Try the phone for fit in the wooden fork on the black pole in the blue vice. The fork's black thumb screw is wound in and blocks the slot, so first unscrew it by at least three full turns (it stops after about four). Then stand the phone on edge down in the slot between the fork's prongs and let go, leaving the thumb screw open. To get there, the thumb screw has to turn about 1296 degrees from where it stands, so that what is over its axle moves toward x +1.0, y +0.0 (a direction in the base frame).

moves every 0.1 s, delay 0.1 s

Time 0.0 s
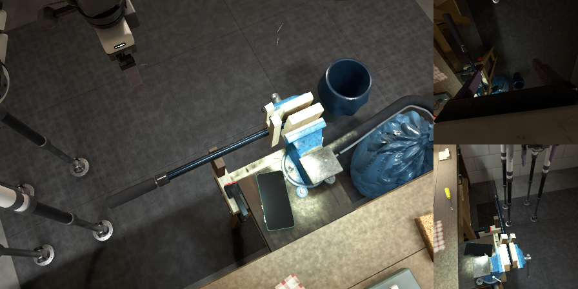C572 R454658345499600500456500590110e400625412

hold
R506506502498500499500e508512505
R516516504496501498489e517528511
R526524504490502495500e514541518
R531528503482502491484e504551524
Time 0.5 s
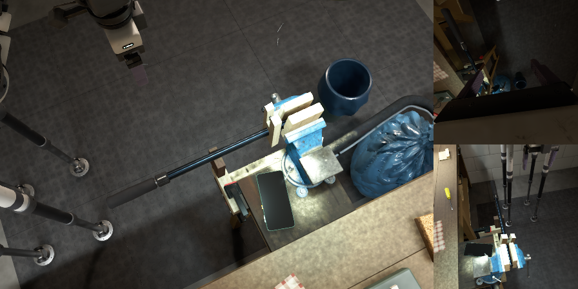C572 R461664346502600493458508590099e405635416

R531527502476503487500e495561527
R530525502474504486486e490568525
R530523502474504485500e488573520
R530521501474503485486
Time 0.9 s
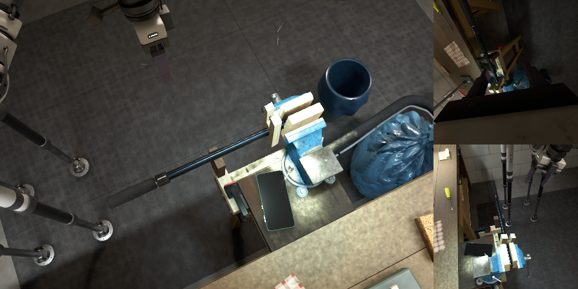C572 R474675347520588457468547582072e402663427

R529520501474503484500
R529520503474503484486e488578498
R529519503474502484500e488577490
R529518504474501484487e491577481
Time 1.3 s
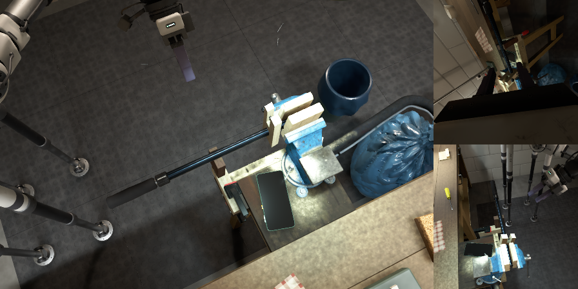C572 R486683347534558426486581557045e398696426

R529518504475501483500e494575473
R529518504475501483493e498570466
R529517504475501483500e502564460
R529517505475501483500e506556456
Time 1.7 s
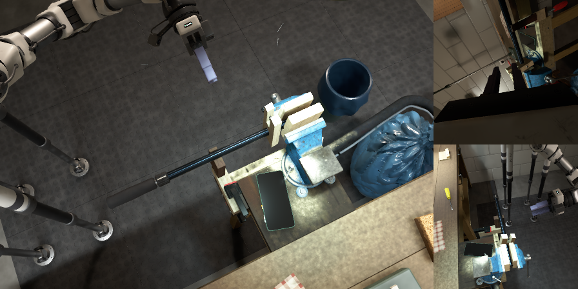C572 R498690349542517411509597523025e397727412

R533520507478500485500e512542458
R539525508483499489500e519526465
R537525506489499493500e521510478
R530520504e519499490
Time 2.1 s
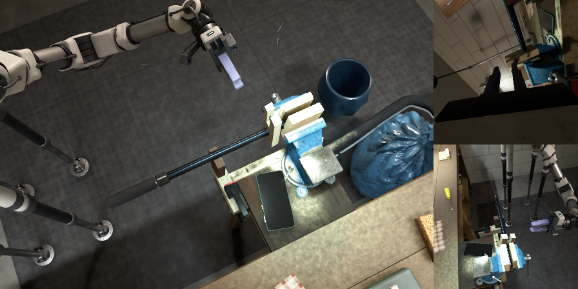C572 R514700351543486411526597497025e404739397

R519512503
R508505501
hold
hold
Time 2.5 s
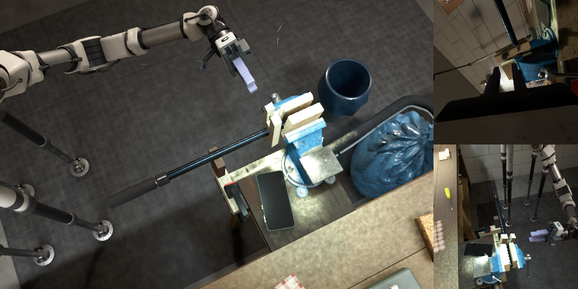C572 R519704352543485411526596496025e407738396

hold
hold
Re503504494
Re506509485
R500500500e508512479
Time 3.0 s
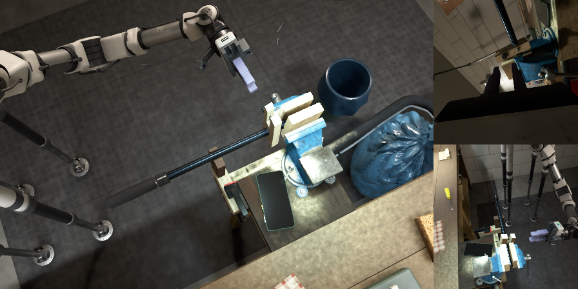C572 R519703352543485411526596497025e408740394

Re509512477
Re509511477
Re509510478
Re509508479
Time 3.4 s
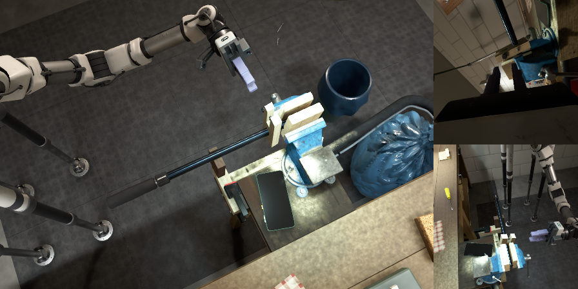C572 R519703352543486411526596497025e412744384

Re510507479
Re510505479
Re509504480
Re509503481
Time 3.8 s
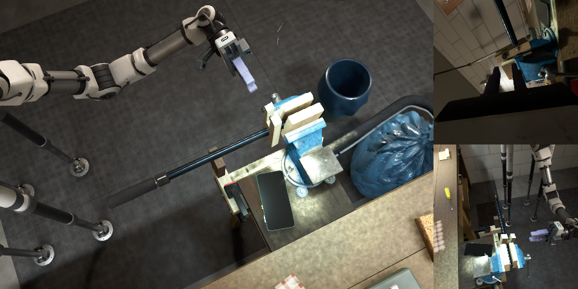C572 R519703352543486411526596497025e416747375

hold
hold
hold
R501499497503499493500
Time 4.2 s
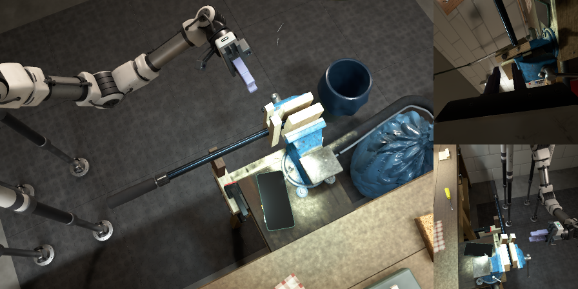C572 R519703352543486411526596497025e417747372

R503499493507498484500
R503499492514495472500
R503499493519493461500
R502499493522493456500
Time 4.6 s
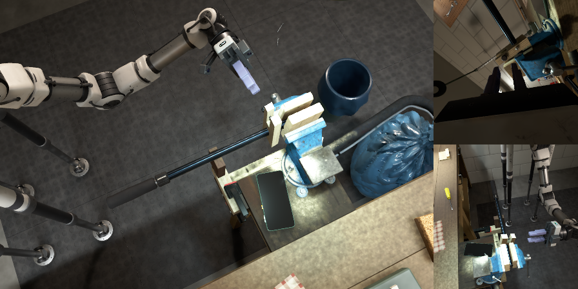C572 R520703349543485411554583512025e418747371

R502499493522492455500
R502498493522492454500
R503499493523492454500
R503499494523492454500
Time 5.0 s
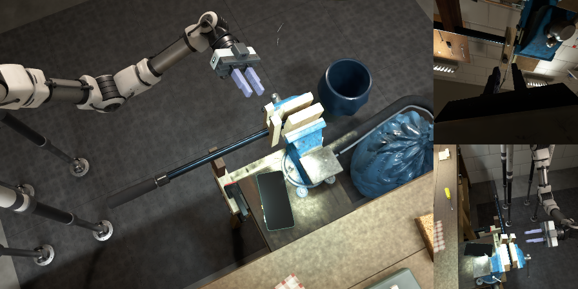C572 R520702346542485411589524538025e419748369

R503499494522492455500
R502499494522492455500
R502499494522492454500
R503499493522492454500
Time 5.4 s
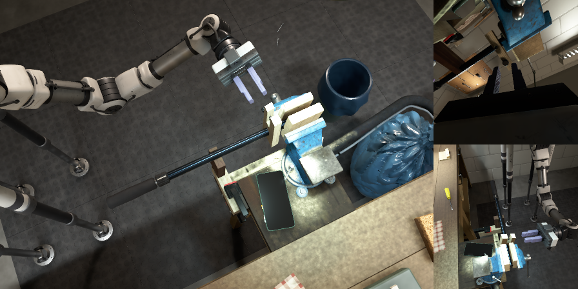C572 R521702344543485411575451544025e420748367

R503499494522492455500
R503498494522492455500
R503498493522492455500
R503499492521493457500
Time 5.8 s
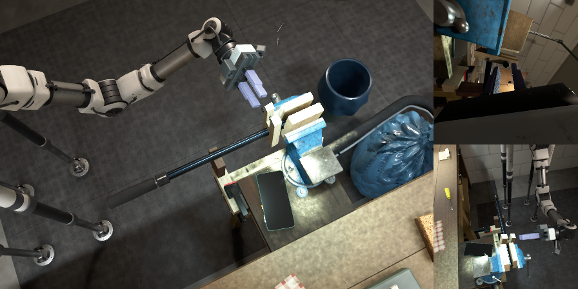C572 R523701341542485411521406526025e421747365

R503499491518494463500
R504498491511496477500
R504498492505498491500
R504499493501499498500
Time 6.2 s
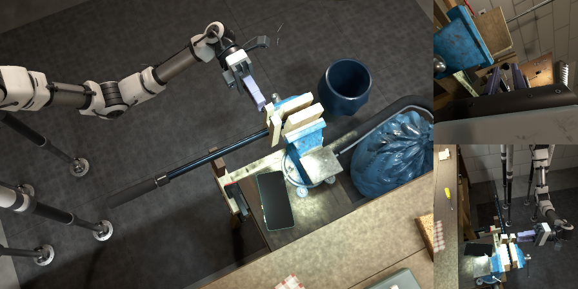C572 R524701337542485411476403505025e422747364

R503499495500500500475
R501500497
hold
hold
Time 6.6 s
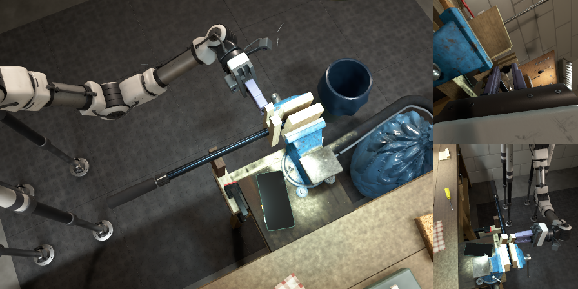C572 R525700336542485411475403505016e423747363

hold
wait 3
R500501500490503520500e498500504
R500501500481507540500
R500501500477508548500
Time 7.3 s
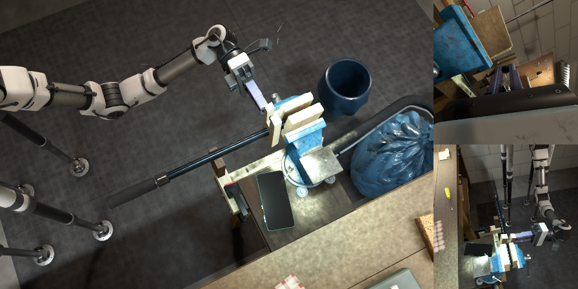C572 R525700336542485411494401514016e422747364

R500501500476509549500
R500501500476509550500
R500501500476509550500
R500501500477509549500
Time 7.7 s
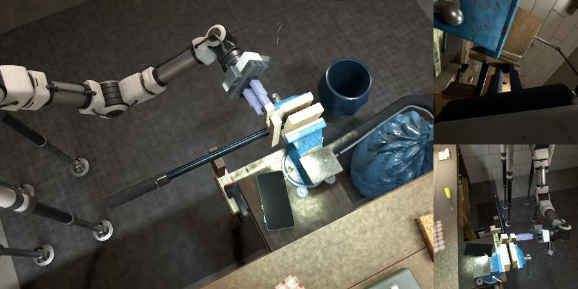C572 R525700336542484411561433541016e422747365

R500501500477509549500
R500501500477509549500
R500502500476509549500
R500502500476509549500
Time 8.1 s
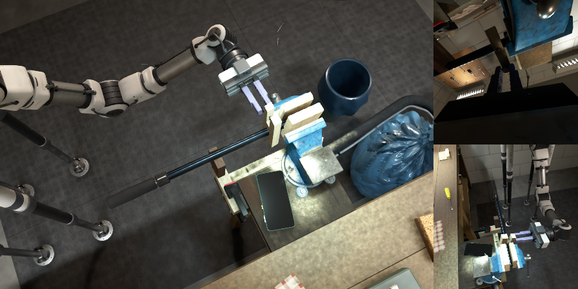C572 R525700336543485411590505542016e422747365

R499501499476509550500
R499501499477509550500e499500506
R499501499477509549500
R499501500477509549500
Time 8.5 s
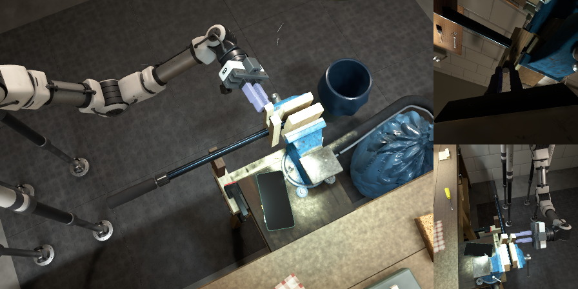C572 R525700336543485411564575518016e421747367

R499501499476509549500
R499501500476509549500
R499500500476509549500
R499500500476509549500
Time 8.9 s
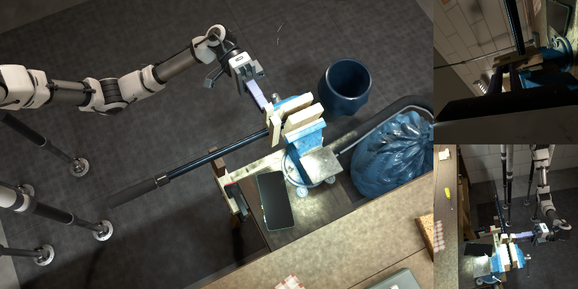C572 R525700336543485411498598482016e421747367

R499500500476509549500
R499500500476509549500
R499500500476509549500e498498505
R499500500476509549500
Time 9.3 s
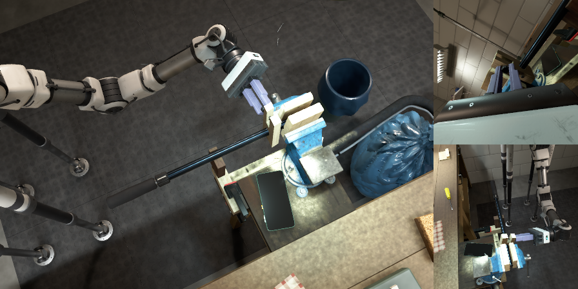C572 R525700336542485411433561458016e421747368

R500499500476509549500
R500499500477509549500
R500499500477508548500
R500500500476508548500
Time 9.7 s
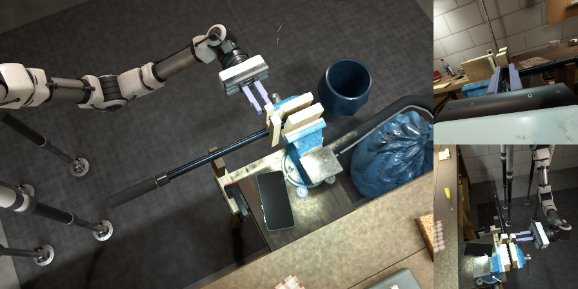C572 R525700336542485410409485460016e421746370

R500500501477507545510
R500500501486505529500
R500500501495502511500
hold
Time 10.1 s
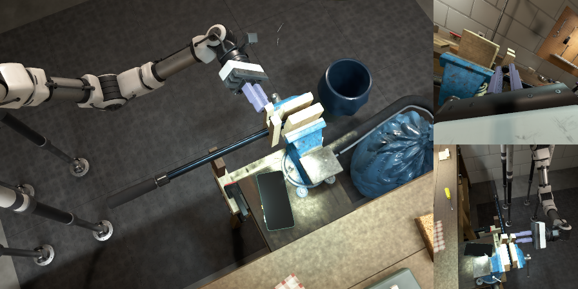C572 R525700336542485410429434478016e420746370

hold
hold
hold
hold
R500500499509496480500
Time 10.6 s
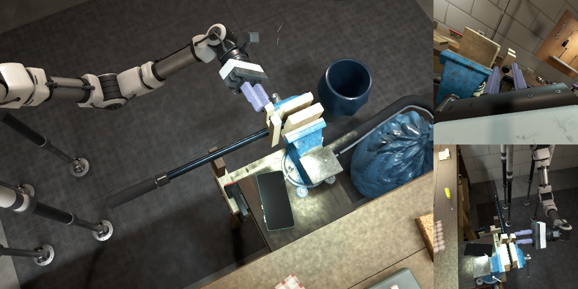C572 R525700336542485410429433478026e420746370

R500500499519493460500
R500500500524492452500
R500500501524492452500
R500500500523492451500e500501501
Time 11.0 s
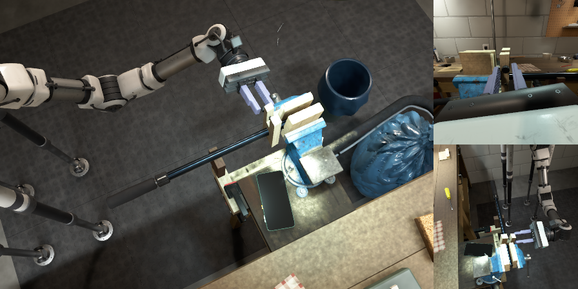C572 R525700336542485410409498458026e421746369

R500500499523491451500
R500500500524491451500
R500500500524492452500
R500500500524492452500
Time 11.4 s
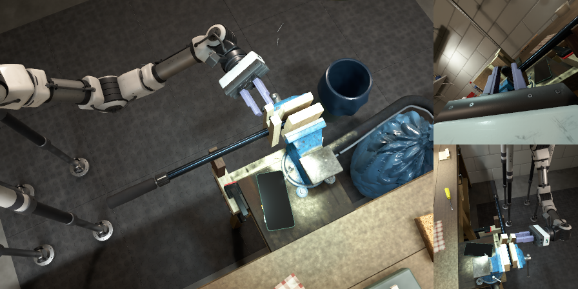C572 R525700336542485411441570460026e421747368

R500500500524491451500
R500500500523491451500
R500500500523492452500
R500500500524492452500
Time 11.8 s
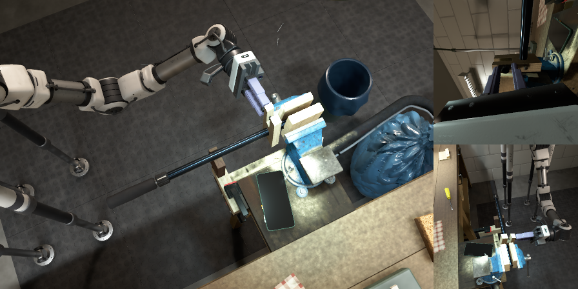C572 R525700336542485411509599487026e421747367

R500500500524491451500
R500500500524491451500
R500500499524492452500
R500500500524492452500
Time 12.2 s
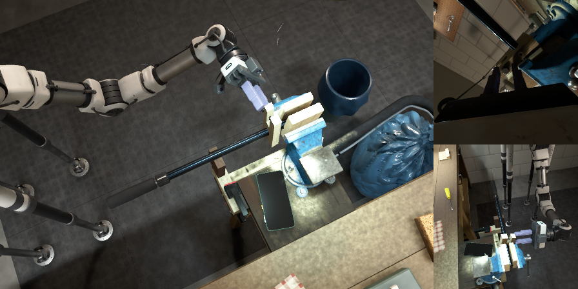C572 R525700336542485411571566522026e422747366

R500500500524491451500e499500501
R500500500523491451500
R500500500523492451500
R500500500524492452500
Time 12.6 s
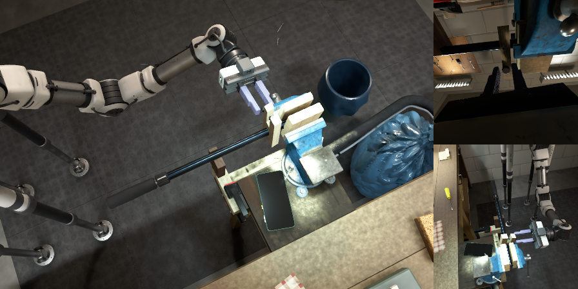C572 R525700336542485411590493543026e422747366

R501500500524491452500
R500500500524491451500
R500500500523491451500
R500500500523492451500
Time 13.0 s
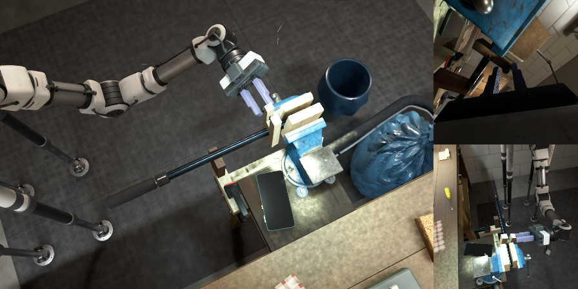C572 R525700336542485411552424538026e422747365

R500500500524492452500
R500499500524491452500
R500500500522492455500
R500501500514495471500
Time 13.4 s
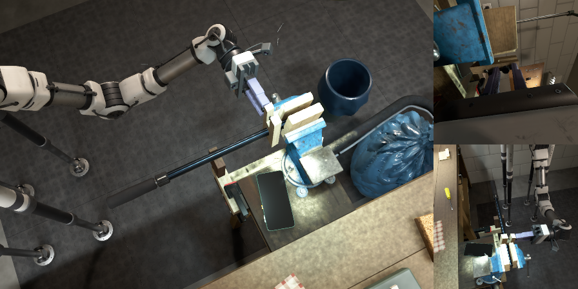C572 R525700336542485411485402509026e422747364

R500500500505498489500
hold
R500500500500500500474
hold
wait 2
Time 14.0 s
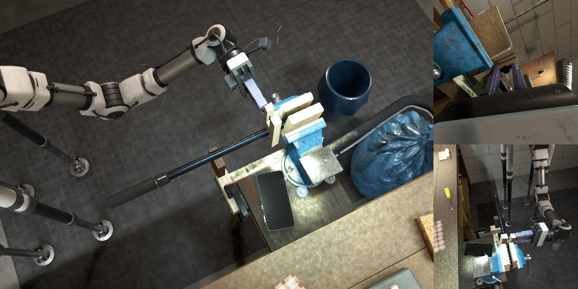C572 R525700336542485411475403505026e422747363

hold
hold
hold
hold
R500500500490504520500
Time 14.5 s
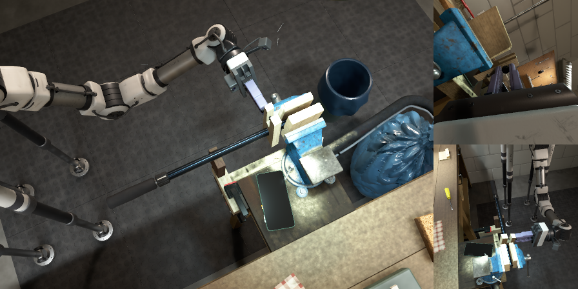C572 R525700336542485411475403505016e422747364

R500500500480507540500
R500500500477508548500e498500505
R500500500477509548500
R500500500476509549500
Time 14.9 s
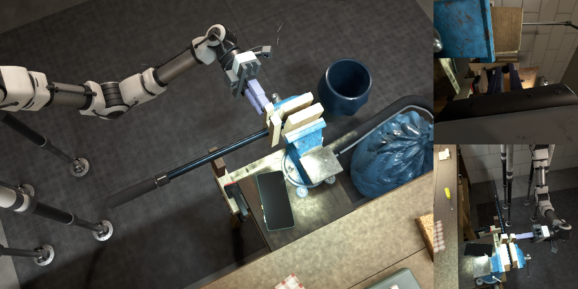C572 R525700336542485411530410530016e422747365

R500501500476509549500
R500501500477508549500
R500501500477508549500
R500501500476509549500
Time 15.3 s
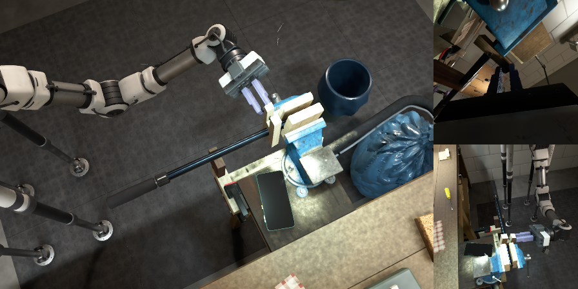C572 R525700336543485411583467545016e422747365

R500501500476509548500
R500501500477509548500
R500501499477509549500
R500501499477509549500
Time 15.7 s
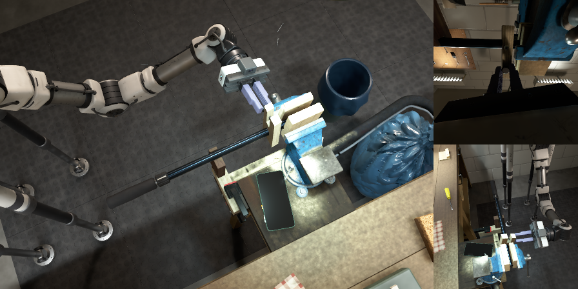C572 R525700336542485411584544532016e422747366

R500501499477509549500e498499505
R500501499476509549500
R500500500476509549500
R500500499477509548500
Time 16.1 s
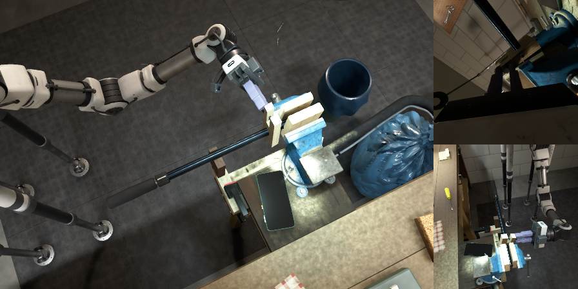C572 R525700336542485411533595499016e421747367

R500500499477509548500
R500500499476509549500
R500500500476509549500
R500500500477508548500
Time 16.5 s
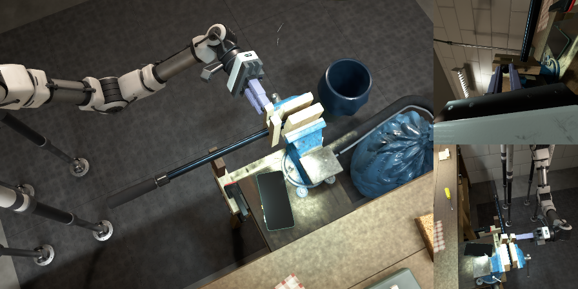C572 R525700336542485411461586467016e421747368

R500500500477508548500
R500500500476509549500
R500500500476509549500e498499505
R500500500476509549500
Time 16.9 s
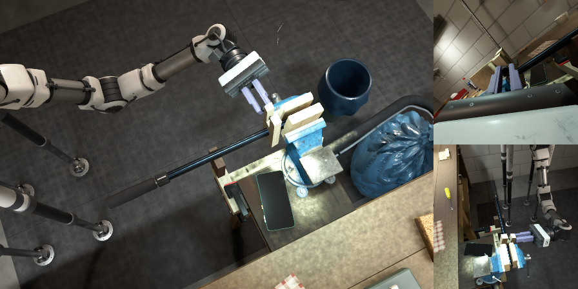C572 R525700336542485411414525455016e421746369

R500500500477508549500
R500500500477508548500
R500500500478508545510
R500500500486505529500
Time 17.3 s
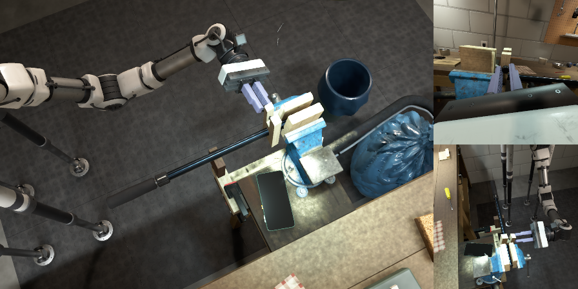C572 R525700336542485411419449471016e420746370

R500500500494502511500
hold
hold
hold
